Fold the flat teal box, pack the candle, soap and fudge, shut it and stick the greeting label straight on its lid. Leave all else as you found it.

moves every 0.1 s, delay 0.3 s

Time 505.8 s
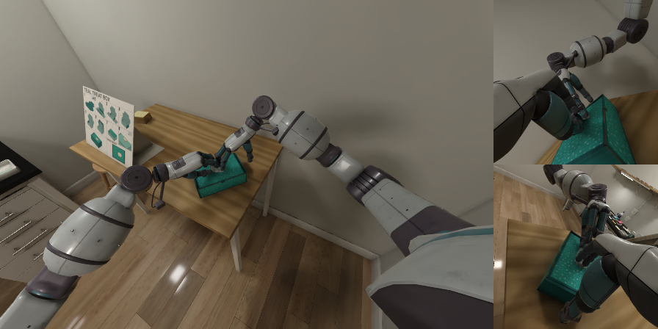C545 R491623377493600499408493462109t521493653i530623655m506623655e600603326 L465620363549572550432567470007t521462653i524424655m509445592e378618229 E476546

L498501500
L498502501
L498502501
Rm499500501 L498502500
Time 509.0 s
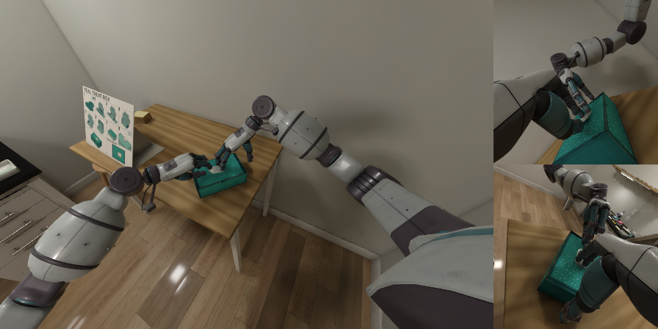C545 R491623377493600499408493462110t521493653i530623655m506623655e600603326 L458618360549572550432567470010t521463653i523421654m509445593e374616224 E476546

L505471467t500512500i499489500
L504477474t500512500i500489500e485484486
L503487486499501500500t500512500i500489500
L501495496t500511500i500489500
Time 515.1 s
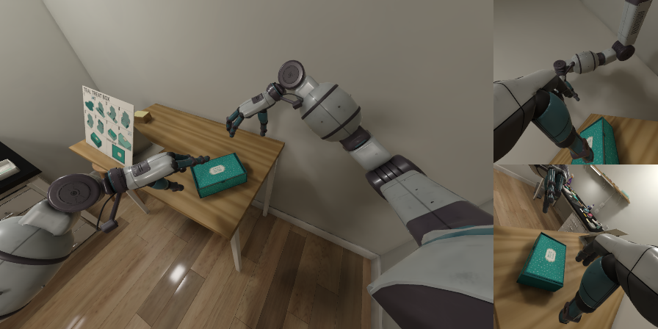C545 R503593390485598512402487484110t521493653i530623655m506624654e611592326 L456594334549572550432567470083t521512652i521373653m509445593e358601205 E476546

L497493492
hold
L500500500
hold
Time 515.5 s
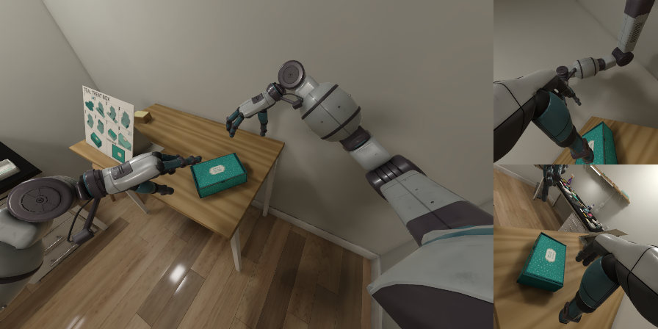C545 R503593390485598512402487484110t521493653i530623655m506624654e611592326 L453587327549572550432567470083t521512652i521372653m509445593e355597200 E476546

hold
hold
hold
L500500499
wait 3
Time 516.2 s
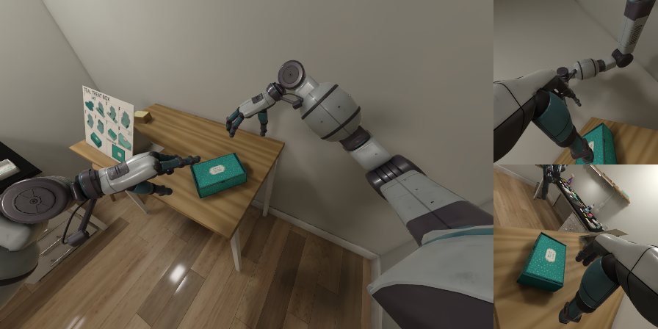C545 R503593390485598512402487484110t521493653i530623655m506624654e611592326 L453587326549572549432567470083t521512652i521372653m509445593e355597200 E476546

hold
hold
hold
hold
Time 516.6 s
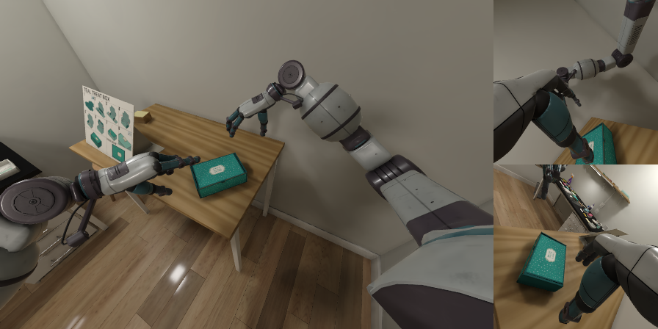C545 R503593390485598512402487484110t521493653i530623655m506624654e611592326 L453587326549572549432567470083t521512652i521372653m509445593e355597200 E476546

hold
hold
hold
hold
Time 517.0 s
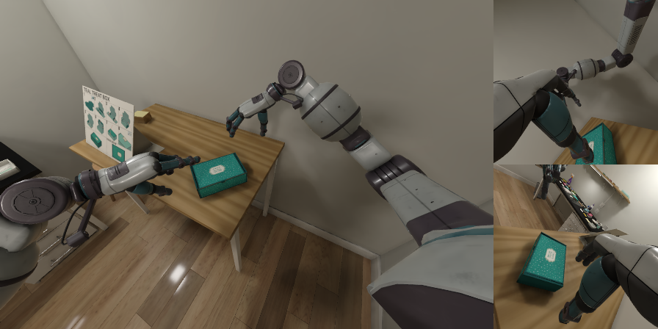C545 R503593390485598512402487484110t521493653i530623655m506624654e611592326 L453587326549572549432567470083t521512652i521372653m509445593e355597200 E476546

done
